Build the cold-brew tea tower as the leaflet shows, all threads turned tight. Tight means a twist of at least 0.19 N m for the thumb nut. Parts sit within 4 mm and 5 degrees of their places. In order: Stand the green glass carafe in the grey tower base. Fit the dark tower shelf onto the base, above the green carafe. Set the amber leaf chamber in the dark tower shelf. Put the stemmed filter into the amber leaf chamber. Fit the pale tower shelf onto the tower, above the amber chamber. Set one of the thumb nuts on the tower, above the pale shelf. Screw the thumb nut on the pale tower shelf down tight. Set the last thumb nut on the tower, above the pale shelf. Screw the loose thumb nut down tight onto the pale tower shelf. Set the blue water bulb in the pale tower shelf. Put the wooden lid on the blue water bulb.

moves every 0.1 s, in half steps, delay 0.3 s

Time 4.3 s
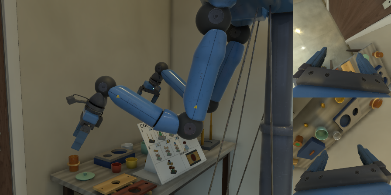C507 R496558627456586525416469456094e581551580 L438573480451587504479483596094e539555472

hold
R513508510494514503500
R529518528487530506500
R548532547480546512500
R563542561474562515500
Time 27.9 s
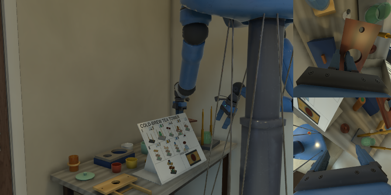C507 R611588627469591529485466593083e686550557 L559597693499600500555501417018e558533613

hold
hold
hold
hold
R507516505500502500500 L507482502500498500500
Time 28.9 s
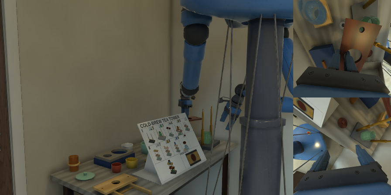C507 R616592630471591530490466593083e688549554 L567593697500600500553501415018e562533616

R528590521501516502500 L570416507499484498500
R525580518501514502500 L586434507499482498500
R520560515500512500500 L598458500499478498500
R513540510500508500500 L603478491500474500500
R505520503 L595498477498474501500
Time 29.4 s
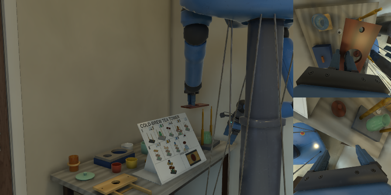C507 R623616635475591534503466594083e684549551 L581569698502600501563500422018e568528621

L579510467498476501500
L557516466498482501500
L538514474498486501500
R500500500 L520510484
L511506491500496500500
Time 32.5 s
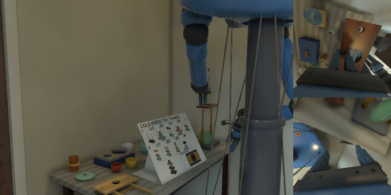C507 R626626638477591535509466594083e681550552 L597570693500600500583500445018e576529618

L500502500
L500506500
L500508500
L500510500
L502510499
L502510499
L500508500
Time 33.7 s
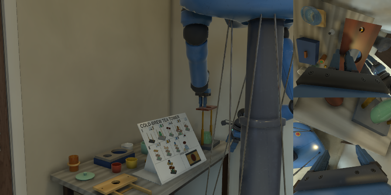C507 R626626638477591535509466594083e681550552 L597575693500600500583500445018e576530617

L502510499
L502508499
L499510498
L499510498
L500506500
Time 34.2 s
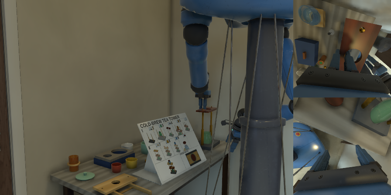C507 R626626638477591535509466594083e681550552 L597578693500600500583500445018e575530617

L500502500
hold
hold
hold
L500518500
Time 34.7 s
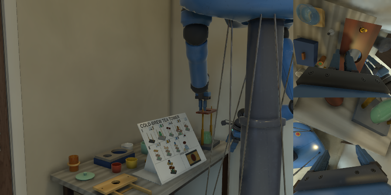C507 R626626638477591535509466594083e681550552 L597580693500600500583500445018e575530617

L500538500
L500550500
L500552500
L500554500
L500554500
L500552500
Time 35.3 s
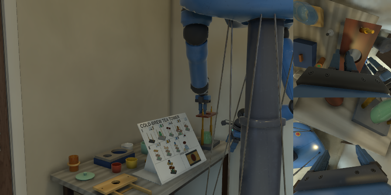C507 R626626638477591535509466594083e681550552 L597587693500600500583500445018e575531616

L500550500
L499540498
L500524500
L500510500
hold
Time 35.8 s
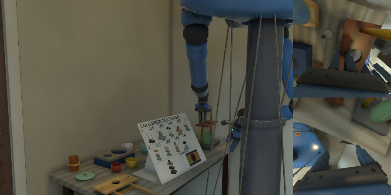C507 R626626638477591535509466594083e681550552 L597603693500600500583500445018e576529618

hold
hold
L500498500500500500513
hold
hold
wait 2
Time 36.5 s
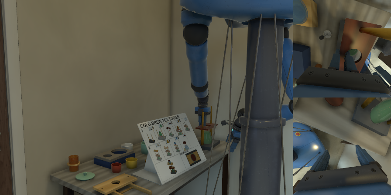C507 R626626638477591535509466594083e681550552 L596606693500600500583500445018e576529618

hold
L500490500
L500472500
L499452498501506502500
L495434497503512503500
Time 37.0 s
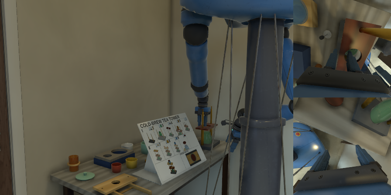C507 R626626638477591535509466594083e681550552 L596605693500600500583500445031e576529618

L478426492505526509500
L453420487508546516500
L427428477509560524507
L404444468507566528500
L389462459503566529500
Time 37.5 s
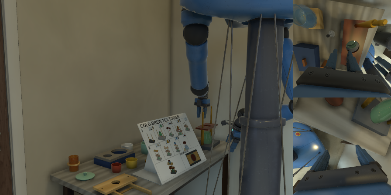C507 R626626638477591535509466594083e681550552 L593590692495600504574506432031e575533614

L382474457499564527500
L381484455495560525500
L382492454492556525500
L383496451489552524508
L383498451488550523500
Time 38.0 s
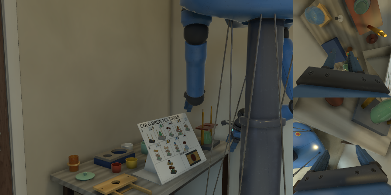C507 R626626638477591535509466594083e681550552 L565577682478596517519521404038e567545599

L384500450485548520500
L386500449484544518500
L386502449484540515500
L387504447481538515500
L389504446480538514500
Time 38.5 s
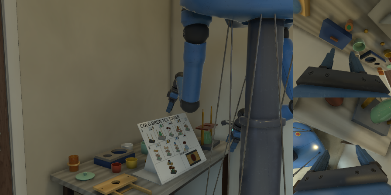C507 R626626638477591535509466594083e681550552 L534576669469593520468509406046e557552585

L389504446479538512500
L390506445479538512507
L391508442478538511500
L391508442476538509500
L392508441476536509500
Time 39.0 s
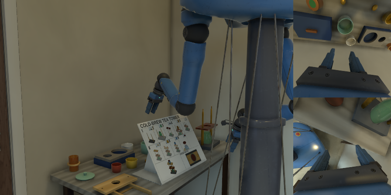C507 R626626638477591535509466594083e681550552 L500577653464592516433486427046e549554575

L394510440476536509500
L394514437475538507500
L394514437474540506500
L397514434473540504500
L397518431471542506509
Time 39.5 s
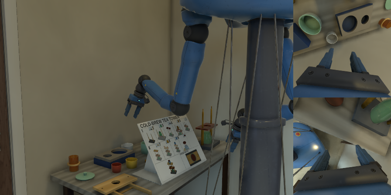C507 R626626638477591535509466594083e681550552 L473579637462592509415469457053e543554574

L401520429471544506500
L404522426468546505500
L407526424467550504500
L411532420464554503500
L418536415463556505500
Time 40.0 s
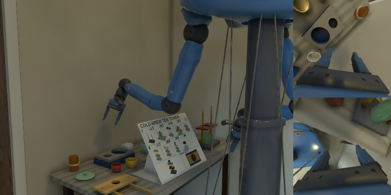C507 R626626638477591535509466594083e681550552 L445584618460592501408460503062e532552573

L422540414461560503514
L428548412457564501500
L436554415457564501500
L445562423457562501500
L458558442463554502500
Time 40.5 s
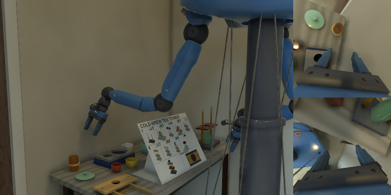C507 R626626638477591535509466594083e681550552 L422594595456589491427470562062e522549570

L472550463472540500500
L484536480482526500500
L492524494490514500500
L499512498496506501500
L498504501
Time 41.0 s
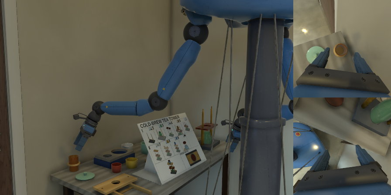C507 R626626638477591535509466594083e681550552 L409610578450585485468498595076e515546566

hold
hold
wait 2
L496516498
L490534498
L485546497
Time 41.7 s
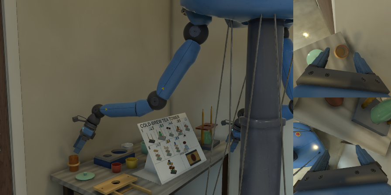C507 R626626638477591535509466594083e681550552 L409612578449585485471500596076e514545566

L483550495
L487542497
L493530498
L497514497
hold
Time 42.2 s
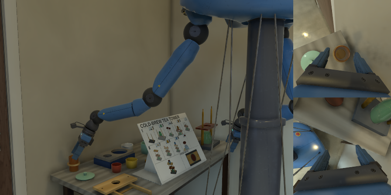C507 R626626638477591535509466594083e681550552 L406621577449585485471500596076e507541568

hold
L501500502499500498463
hold
hold
hold
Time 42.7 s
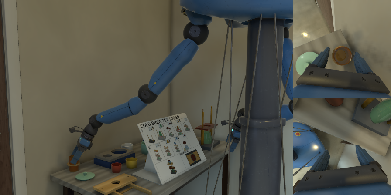C507 R626626638477591535509466594083e681550552 L405625577449585485471500596076e503537569

hold
hold
hold
hold
L499480498
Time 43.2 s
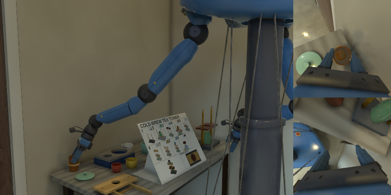C507 R626626638477591535509466594083e681550552 L405626577450585484471500596050e502537569

L500458503500502500500
L510438515500506500500
L520420530500510497500
L533414550499514496500
L544416567499516496500
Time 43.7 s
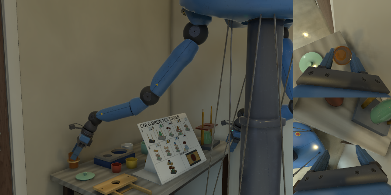C507 R626626638477591535509466594083e681550552 L406618579450585485473500596050e508542568

L555424577500516497500
L560432583500516497500
L567442585500516497500
L572446586500516497500
L577452585500516497500
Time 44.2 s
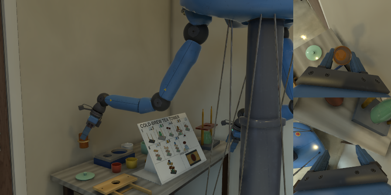C507 R626626638477591535509466594083e681550552 L417597594451587492485501599050e519547569

L580456585500514497500
L582462585500514500500
L584466584500514500500
L587470581500514500500
L591472580500512500500
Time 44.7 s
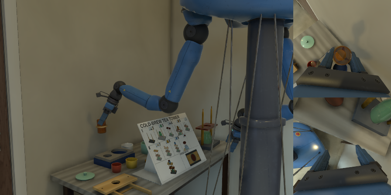C507 R626626638477591535509466594083e681550552 L438583618452588499500501600050e529550573

L594476578503512500500
L593480576503512500500
L595482575501512502500
L598482572501512502500
L599486571500512500500
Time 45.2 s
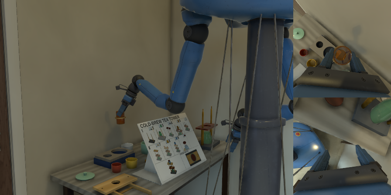C507 R626626638477591535509466594083e681550552 L463576639451587506512501599050e538552578

L601486570500512500500
L602488569501512502500
L603490566501512502500
L605492562501512502500
L606492560501512502500
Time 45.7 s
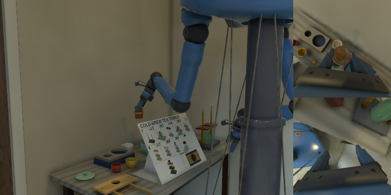C507 R626626638477591535509466594083e681550552 L490572659451586511524501597050e545552583

L608494559501512502500
L608494556500512503500
L610496552500514500500
L612498548500514500500
L614500544501514502500
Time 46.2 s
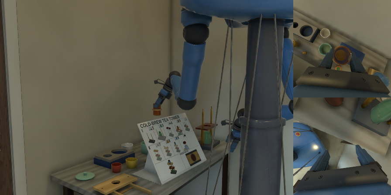C507 R626626638477591535509466594083e681550552 L520570676451585518534501594050e554550591

L615502540501514502500
L616504532500514500500
L618506525500516500500
L620510518502516499500
L621514512502516499500
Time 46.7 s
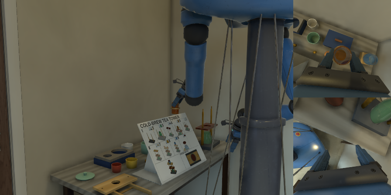C507 R626626638477591535509466594083e681550552 L551570689452584524546502589050e565545599

L619520504499518498500
L617526495499520498500
L606538488500520497500
L590546483502518496500
L561546486500514497500
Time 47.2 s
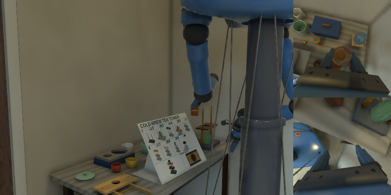C507 R626626638477591535509466594083e681550552 L585574692456584531560502580050e578541602

L532542492502512499500
L512530496
L503518497
L500508500
L500500500500502500500
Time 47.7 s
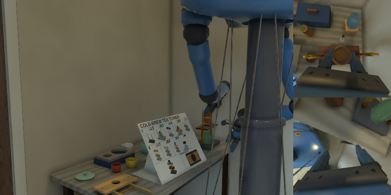C507 R626626638477591535509466594083e681550552 L603586689462585538571500571050e584541599

hold
hold
hold
L498502501
L498506501
L497508500
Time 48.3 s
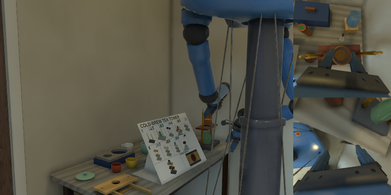C507 R626626638477591535509466594083e681550552 L603588689463585538571500570050e584542598

L499510498
L499510498
L499510498
L500510500
L500510500
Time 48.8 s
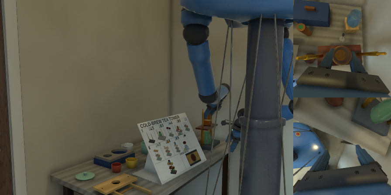C507 R626626638477591535509466594083e681550552 L603590689463585538571500570050e584542598

L500508500
L500508500
L500510500
L500510500
L500508500
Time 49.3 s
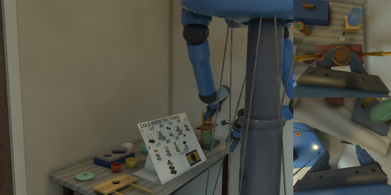C507 R626626638477591535509466594083e681550552 L603593689463585538571500570050e584542598

L502508499
L502510499
L500510500
L500508500
L499508498
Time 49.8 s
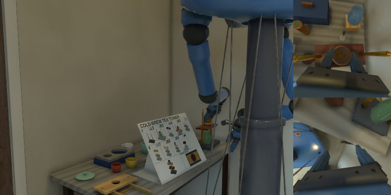C507 R626626638477591535509466594083e681550552 L603596689463585538571500570050e584542598

L499510498
L500510500
L500506500
hold
hold
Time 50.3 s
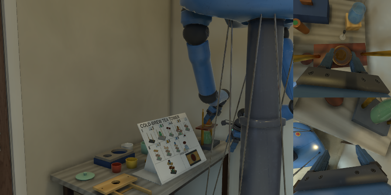C507 R626626638477591535509466594083e681550552 L603599689463585538571500570050e584542598

L500500500
hold
L500500500500500500514
hold
hold
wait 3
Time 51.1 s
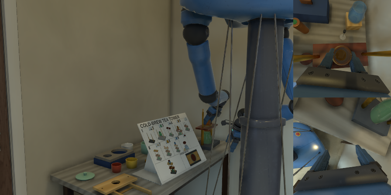C507 R626626638477591535509466594083e681550552 L603600689463585538571500570054e584542598

L502492496
L508474491
L513456487
L514444486500498497500
L514430491502496493500
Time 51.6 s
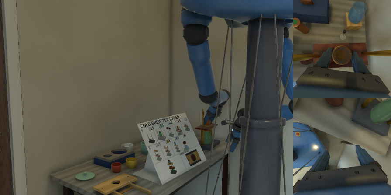C507 R626626638477591535509466594083e681550552 L603599689463585538571500570064e584542598

L508412504506494488500
R501492504 L493402514509490482510
R504476517498502504500 L471404518512488477500
R507456533497504505500 L448418512513486474500
R509436549495506507500 L422440494510484474500
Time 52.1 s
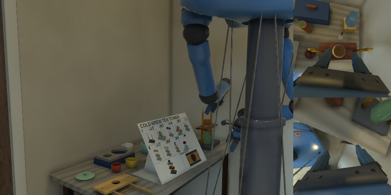C507 R627626638477591535509466594083e681550552 L606579687468586540569492572064e584543597

R508422563494508508492 L406460476508484475519
R503414573492510509500 L396480461508484478500
R492416582492510506500 L393494451508484478500
R477420586493510504500 L394504442505482478500
R460430587493512504492 L401510439504480476511
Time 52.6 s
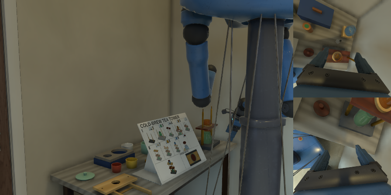C507 R629610650473591533516471594082e673553555 L587561686483588545553469579083e574547594

R446440588493512501500 L411516441504480476500
R436450586493512498500 L424518448504484479500
R426458584494512499500 L444516460503488485500
R419466581496512498494 L467510475501492492500
R418474580495514497500 L487504490499496496500
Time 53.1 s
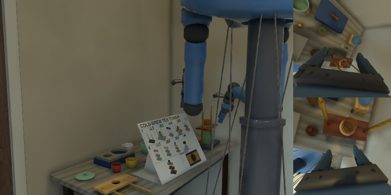C507 R619590674473592529527478594067e662557582 L560563670495588548530455584094e560555576

R420484579493516498500
R420498579492516499500
R428516569491518502490
R446538554491520505500
R466564538489520506500 L500500497
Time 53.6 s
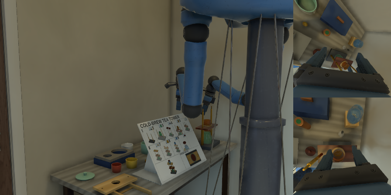C507 R596583697479594526539484590061e647551611 L553565665499587549523453585094e557556569

R485586523488520510500
R496588514490518510493
R501572507494512508500
R500552503497508505500
R500532503
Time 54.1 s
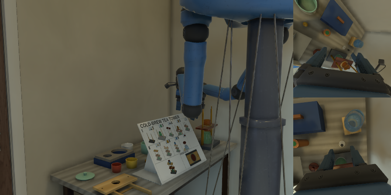C507 R585599709479596519556496583045e636540627 L553565665499587548523453585094e557556569

R498514501
R499504498498500501500
hold
hold
hold
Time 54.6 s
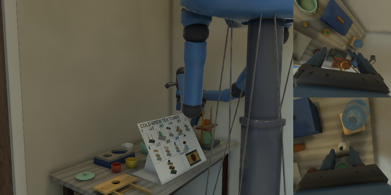C507 R584609710477596518560500580044e636538630 L553565665499588548523453585094e557556569

hold
R497512500502500499500
R494526499
R493532501
R493534504
R492530506
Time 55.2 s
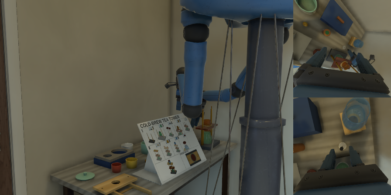C507 R584611710477596518560500580044e635538631 L553565665498587548523453585094e557556569

R494522505
R497510503
hold
hold
R502500499500500500462
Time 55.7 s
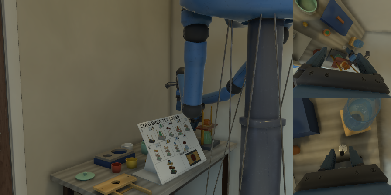C507 R582619711477596518560500580044e632533636 L553565665498588548523453585094e557556569

hold
hold
hold
hold
hold
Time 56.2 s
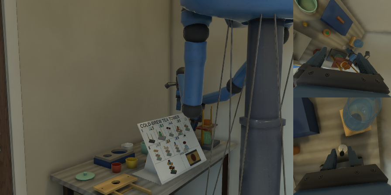C507 R582619711477596518560500580029e632532636 L553565665499587548523453585094e557556569

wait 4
R499498498
hold
hold
hold
R500494500 L500494500
R500480500e500484497 L500482500e500482500
